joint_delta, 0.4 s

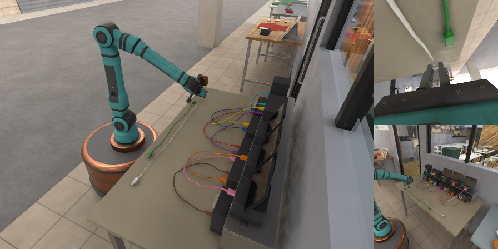R joints 3 -5 125 54 60 -104, 600 128 45, 21 69 -69, -95 30 1, 15. Camera 773 -1183 783, -17 79 -60, 98 22 1

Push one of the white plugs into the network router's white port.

R513445464469426699485
